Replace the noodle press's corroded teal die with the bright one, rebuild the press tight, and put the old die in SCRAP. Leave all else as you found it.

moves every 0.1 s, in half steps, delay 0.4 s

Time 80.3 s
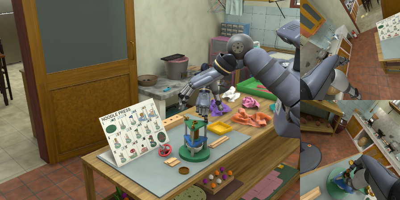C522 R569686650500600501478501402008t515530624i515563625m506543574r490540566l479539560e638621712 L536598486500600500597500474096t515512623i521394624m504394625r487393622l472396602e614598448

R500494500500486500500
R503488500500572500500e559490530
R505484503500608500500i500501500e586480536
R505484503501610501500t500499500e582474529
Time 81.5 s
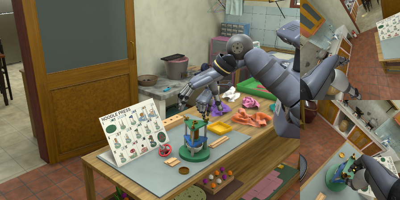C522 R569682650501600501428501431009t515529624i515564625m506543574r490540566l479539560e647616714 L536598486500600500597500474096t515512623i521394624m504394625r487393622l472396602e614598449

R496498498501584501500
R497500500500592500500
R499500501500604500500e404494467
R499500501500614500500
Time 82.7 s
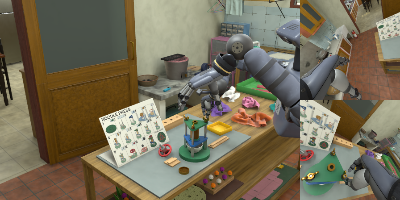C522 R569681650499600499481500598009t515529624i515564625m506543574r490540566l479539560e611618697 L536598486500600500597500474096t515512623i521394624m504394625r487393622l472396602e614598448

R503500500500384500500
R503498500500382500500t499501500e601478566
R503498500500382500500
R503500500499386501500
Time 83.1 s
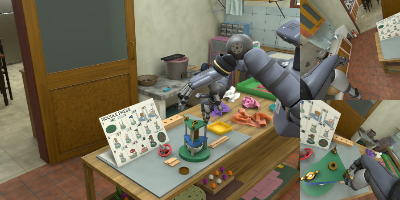C522 R568686650500600500464500593009t515529624i515564625m506543574r490540566l479539560e610621695 L536598486500600500597500474096t515512623i521394624m504394625r487393622l472396602e614598448

R503500500499400501500t498501500e596496535
R501498501499412501500
R500498500497420500500
R500498500497430500500t498500500i500498500
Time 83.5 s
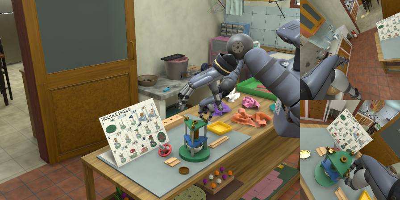C522 R569686650501600501405501531009t516530624i515564625m506543574r490540566l479539560e630616708 L536598486500600500597500474096t515512623i521394624m504394625r487393622l472396602e614597448

R499498501499438501500
R499500501500440500500t498499500
R499500501500440500500
R500498500500438500500i500497499e489522499
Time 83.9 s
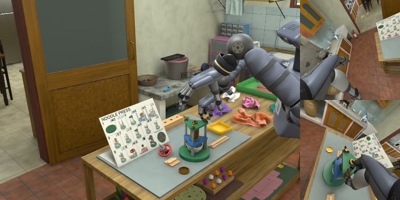C522 R569686650501600500406501466009t515530624i515565626m506543574r490540566l479539560e645615713 L536598486500600500597500474096t515512623i521394624m504394625r487393622l472396602e614598448

R500498500499436501500e486544499
R501500501499434501500e479548497
R501500501500418500500e458550489 Le500498500
R500500500500398500500
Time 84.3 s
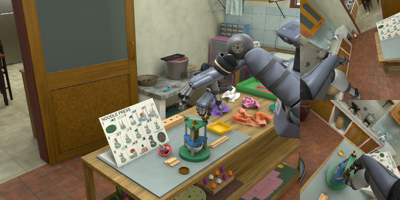C522 R569686650501600501430501428009t515530625i515564626m506543574r490540566l479539560e645613713 L536598486500600500597500474096t515512623i521394624m504394625r487393622l472396602e614598448

R500500500500386500500
R500500500500386500500t500501499
R501498499500424500500e437502468
R501498499500470500500
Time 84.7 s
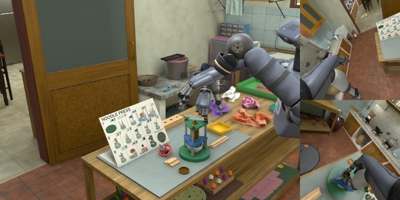C522 R569686650500600500481500402010t514529625i515564625m506543574r490540566l479539560e640623712 L536598487500600500597500474096t515512623i521394624m504394625r487393622l472396602e615597448

hold
Rt499502500
R501500501
hold
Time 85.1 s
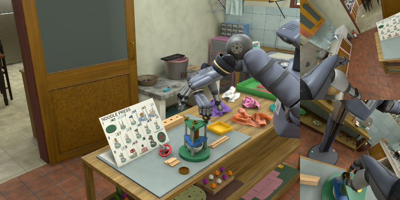C522 R569686650500600500546500411010t515529624i515563625m506543574r490540566l479539560e624627705 L536598486500600500597500474096t515512623i521394624m504394625r487393622l472396602e615598448

R501498501501518499500
R501492501501564499500t500501500
R501488501500600500500e580486539
R503486503500612503500t501500500i500501500e593480538
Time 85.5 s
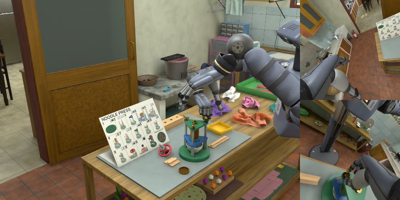C522 R569686650500600500547500412009t514530624i515563625m506543574r490540566l479539560e623627705 L536598486500600500597500474096t515512623i521394624m504394625r487393622l472396602e615598448

R503484500500608503500t501499500e583474530
R500486497499594501500e564470518
R499490499499580501500
R499492499500574500500
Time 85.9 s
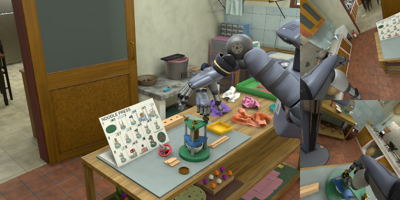C522 R569684650501600501495501400007t514531624i515562625m506543574r490540566l479539560e632625709 L536598487500600500597500474096t515512623i521394624m504394625r487393622l472396602e615598448

R500492500500570500500
R501494501500570500500e506488500
R501494501500570500500
R499494499500574500500
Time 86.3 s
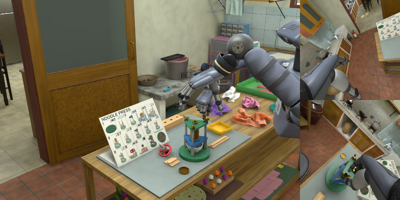C522 R569682650500600501433501426009t515530624i515563625m506543574r490540566l479539560e647620714 L536598486500600500597500474096t515512623i521394624m504394625r487393622l472396602e615598448

R499498499500582500500
R497498500499588501500
R497500500500598500500e412500471
R497502500501610499500
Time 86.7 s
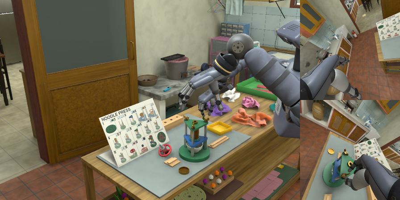C522 R569680650501600501405501470009t515530624i515563625m506543574r490540566l479539560e649618714 L536598487500600500597500474096t515512623i521394624m504394625r487393622l472396602e615598448

R499500501501618499500e380498443
R499500499501618499500e388492437
R500508497501618499500e399484429
R501516499501612499500e422502436
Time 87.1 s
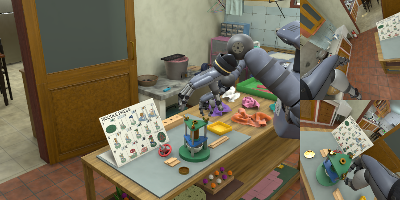C522 R569680650500600499408500540009t515530624i515563625m506543574r490540566l479539560e636619711 L536598487500600500597500474096t515512623i521394624m504394625r487393622l472396602e615598449

R501522501503574497500e454520460
R501528501500522497500e484520485
R503522503499460499500e517500517
R504510502499410499500e547478541
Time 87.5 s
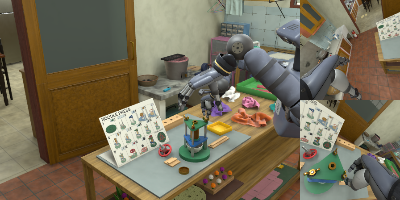C522 R569681650499600499473500596009t515530624i515563625m506543574r490540566l479539560e613617698 L536598486500600500597500474096t515512623i521394624m504394625r487393622l472396602e615598448

R503500500500388500500e572472557
R501500499500382500500
R501500499500382500500e608492562
R501500501499384501500t498500500
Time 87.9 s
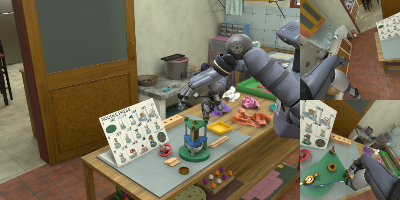C522 R569686650500600500471500596009t515530624i515563625m506543574r490540566l479539560e609620694 L536598486500600500597500474096t515512623i521394624m504394625r487393622l472396602e615598449

R501498501499394501500e602494540
R503498500499408501500
R501500499500416500500t497500500
R500500500499426501500
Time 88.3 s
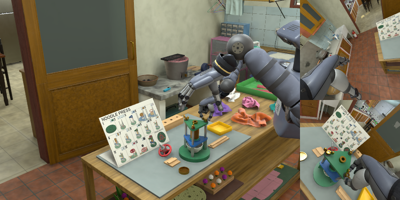C522 R569686650501600500408501539009t516530624i515564625m506543574r490540566l479539560e627616707 L536598486500600500597500474096t515512623i521394624m504394625r487393622l472396602e615598449

R499500501497436500500i500499500
R499500501497440500500t499501500i500499500e501482499
R499500501500440500500
R499500501501440501500i500498500e493522501
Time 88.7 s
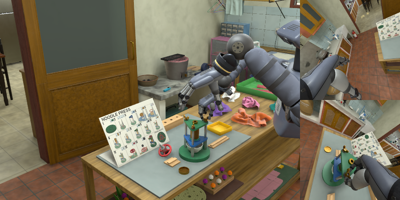C522 R569686650501600501404501471010t515529624i515565625m506543574r490540566l479539560e644614713 L536598486500600500597500474096t515512623i521394624m504394625r487393622l472396602e615598448

R500500500500438500500e491544502
R501500501499438501500e482548497
R500500500499428501500e469550492 Le500500500
R500500500500408500500
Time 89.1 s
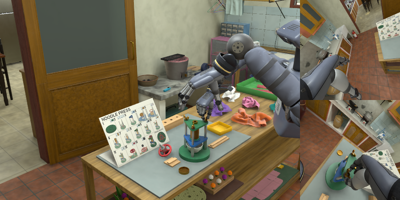C522 R569686650500600501427501432010t515529624i515564625m506543574r490540566l479539560e645612713 L536598486500600500597500474096t515512623i521394624m504394625r487393622l472396602e615597448

R500500500500392500500t499501500
R500500500500384500500
R501498499500420500500t500501500
R501492499501510499500
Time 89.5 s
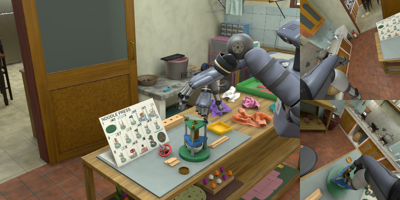C522 R569686650500600500472500404009t514530624i515565626m506543574r490540566l479539560e642622713 L536598487500600500597500474096t515512623i521394624m504394625r487393622l472396602e615597448

R501486501503584500500i500498499e569486532
R505484503501608501500i500500499e584478535
R504486502499606501500i500501500e581482527
R500488500499592501500t501500500e564482518
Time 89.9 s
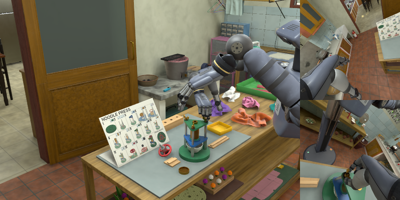C522 R568685650500600500533500406009t515529625i515564626m506543574r490540566l479539560e626626706 L535598486500600500597500474096t515512623i521394624m504394625r487393622l472396602e615598448

R497490497499578501500
R497490497500574500500
R501492499500572500500
R503494500500572500500e510488502
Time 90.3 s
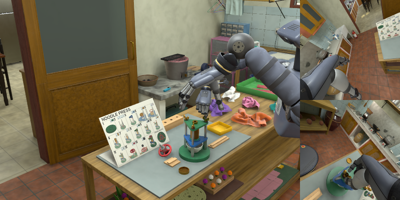C522 R569682651500600500458500409008t514530625i515563625m506543574r490540566l479539560e641623713 L537598487500600500597500474096t515512623i521394624m504394625r487393622l472396602e615597448

R501494501500572500500
R499494501500576500500
R497498500500582500500
R499500499500588500500
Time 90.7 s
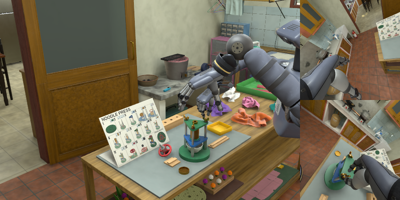C522 R569681650500600500416500445008t515530625i515564625m506543574r490540566l479539560e649620715 L536598486500600500597500474096t515512623i521394624m504394625r487393622l472396602e615598448

R499500499500600500500e410500471
R497500500500610500500
R497500500501616499500e380502443
R499502499501618499500e385486434
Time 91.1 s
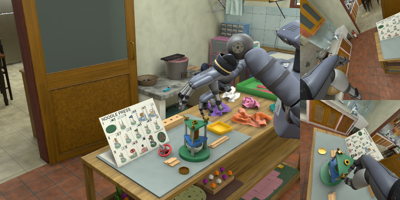C522 R569680650501600500400501502008t515530625i515564625m506543574r490540566l479539560e645619714 L536598486500600500597500474096t515512623i521394624m504394625r487393622l472396602e615597449

R501508499501618499500e399470429
R501514501503612497500e420490434
R501522501502574496500
R501530499500522497500
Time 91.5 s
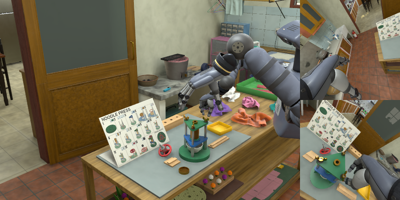C522 R569679650500600499434501575008t515530625i515564625m506543574r490540566l479539560e624620705 L536598487500600500597500474096t515512623i521394624m504394625r487393622l472396602e615597449

R501522501500460500500
R501510501500410500500e544484538
R504502502500388500500e573474558
R503500500499382499500t499500500
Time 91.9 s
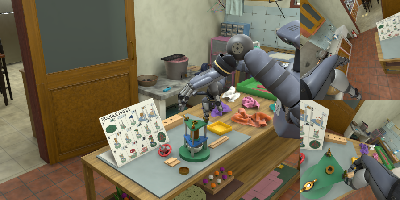C522 R569683650500600500494500600008t515530625i515564625m506543574r490540566l479539560e607618693 L536598486500600500597500474096t515512623i521394624m504394625r487393622l472396602e615598449

R503500500499382499500e611486565
R503500500499384501500t497499500
R503498500499394501500
R501498501499408501500t497499499e578494524
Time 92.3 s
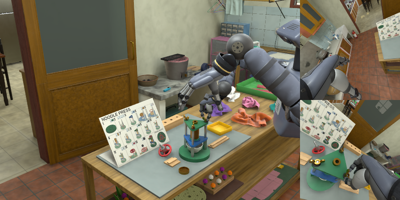C522 R569686650500600500433500575009t517530625i515564625m506543574r490540566l479539560e616616700 L536598486500600500597500474096t515512623i521394624m504394625r487393622l472396602e615597448

R500500500499416501500
R500500500499426501500
R499498501497436500500t498500500i500498500
R499498501499440499500
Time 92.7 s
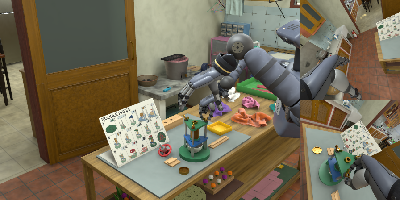C522 R569686650501600500400501501010t516530625i515565626m506543574r490540566l479539560e638615712 L536598487500600500597500474096t515512623i521394624m504394625r487393622l472396602e615598448

R499498501500440500500
R499500501500440503500t499501500i500498499e497526503
R499500501499438501500e491546502
R501500501500436500500e483548499
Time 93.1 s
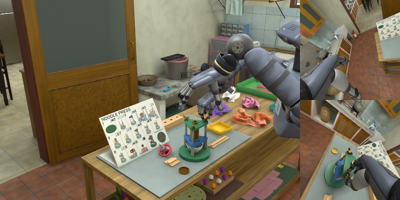C522 R569686650501600500414501450010t515529624i515564626m506543574r490540566l479539560e646613713 L536598486500600500597500474096t515512623i521394624m504394625r487393622l472396602e615598448

R500500500500424500500t499501500e465546491 Le500500500
R500500500500404500500
R500500500500390500500t499501500
R499500499500386500500
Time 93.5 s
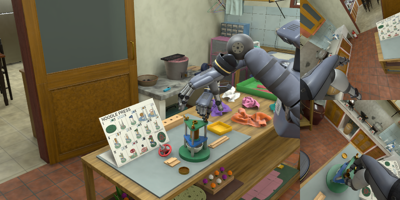C522 R569686650500600500445500416009t515529624i515564625m506543574r490540566l479539560e645617713 L536598486500600500597500474096t515512623i521394624m504394625r487393622l472396602e615598448

R500500497500406500500e424502463
R501498499500452500500
R501498501500486500500
Rt500502500
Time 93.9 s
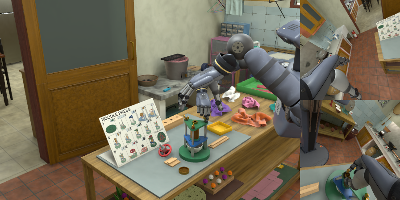C522 R569686650500600500516500401009t515530624i515564625m506543574r490540566l479539560e633625710 L536598487500600500597500474096t515512623i521394624m504394625r487393622l472396602e615598448

hold
hold
R500494500503550500500
R501488501503600500500
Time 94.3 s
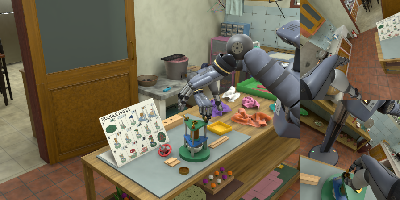C522 R569685650500600499547499412009t515529625i515563625m506543574r490540566l479539560e623625705 L536598486500600500597500474096t515512623i521394624m504394625r487393622l472396602e615598448

R503484503500614500500t500500499i500501500e592484541
R504484502499612501500t500499500e586472528
R501488499499596501500e570470521
R499490499499580501500
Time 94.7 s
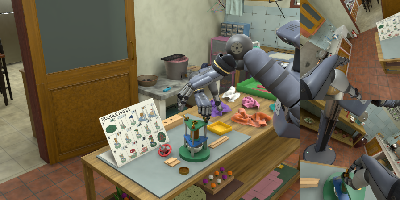C522 R568685650500600501523501403008t515531625i515563625m506543574r490540566l479539560e626625706 L535598486500600500597500474096t515512623i521394624m504394625r487393622l472396602e615597448

R497490497499572501500
R499492499500570500500
R503494500500570500500e513486502
R501494501500570500500
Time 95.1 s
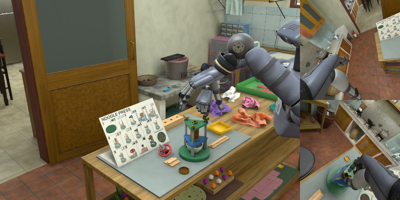C522 R569682650500600500448501415009t515530625i515563625m506543574r490540566l479539560e643620713 L536598487500600500597500474096t515512623i521394624m504394625r487393622l472396602e615597448

R500494500500572500500
R499496499500576500500
R497498500500582500500
R497500500500592500500e425496479
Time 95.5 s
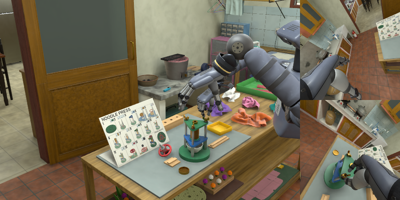C522 R569680650500600500412500453009t515530625i515563625m506543574r490540566l479539560e649617714 L536598487500600500597500474096t515512623i521394624m504394625r487393622l472396602e615598449

R499500501500604500500
R497500500500614500500e383498446
R499502499501618499500
R499504499503618497500e390484427
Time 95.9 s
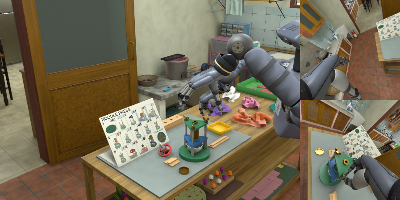C522 R569680650501600500401501511009t515530625i515563625m506543574r490540566l479539560e643618713 L536598486500600500597500474096t515512623i521394624m504394625r487393622l472396602e615597449

R500510500500618497500e411484432
R501516501501596499500e441504451
R503528500501548499500
R503528500501490499500
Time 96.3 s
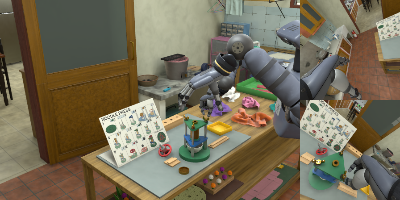C522 R569680650500600499443501582009t515530625i515563625m506543574r490540566l479539560e620618703 L536598486500600500597500474096t515512623i521394624m504394625r487393622l472396602e615598449

R501516501500432500500
R501504501499396499500e561474550
R503498500500384500500
R503498500500382500500
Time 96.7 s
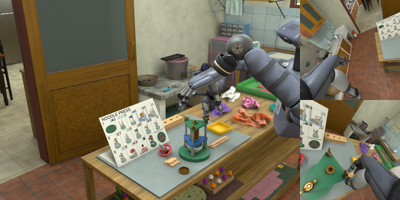C522 R569684650500600500493500600009t515530625i515563625m506543574r490540566l479539560e607618693 L536598486500600500597500474096t515512623i521394624m504394625r487393622l472396602e615598448

R500498500500382500500e613490561
R500498500499388501500
R503498500499402501500
R503498500499412501500i500499500
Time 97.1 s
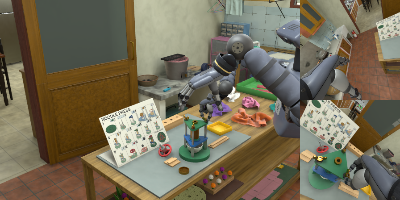C522 R569686650501600500426500567009t516530625i515564625m506543574r490540566l479539560e618615702 L536598486500600500597500474096t515512623i521394624m504394625r487393622l472396602e615598448

R500498500499420501500t498500499e543486510
R499498501499432501500i500498500
R499498501497440500500
R499498501497442500500
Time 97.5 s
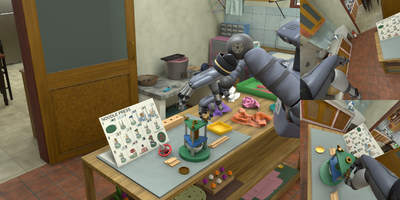C522 R569686650501600501400501494010t516530625i515565625m506543574r490540566l479539560e640614712 L536598487500600500597500474096t515512623i521394624m504394625r487393622l472396602e615598448

R499498501500442500500i500498500e496516501
R499500501501440501500t499501500e496538504
R500500500499438501500i500498500e487546501
R500500500499436501500t498502500e479546497
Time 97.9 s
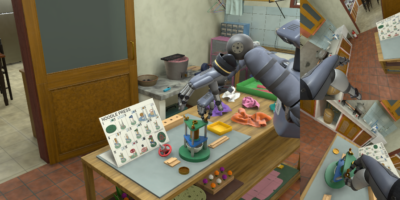C522 R569685650501600500416501445010t515529624i515565626m506543574r490540566l479539560e646611713 L536598486500600500597500474096t515512623i521394624m504394625r487393622l472396602e615598448

R500500500500420500500e458542489 Le500502500
R500500500500400500500i500497499
R500500500500388500500i500497499
R500500500500386500500e406508458
